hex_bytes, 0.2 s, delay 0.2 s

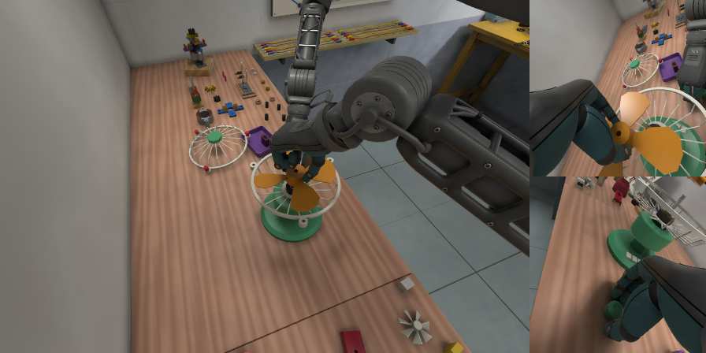R 94 543 521, 1 100 0, -18 0 -98, 38, tips 15 20 124, 24 73 125, 7 73 125, -10 40 66. L 52 345 304, 0 100 -1, 81 -1 -58, 18, tips 15 -23 124, 15 -68 125, 6 -44 63, -11 -43 56. Base. Camera 560, -1 76 64, 100 1 0

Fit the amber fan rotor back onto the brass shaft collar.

8008008008008008009A580080080080080080080080080080080080082A7ED837800800800F7B800800800800800800800800800800800800800800800
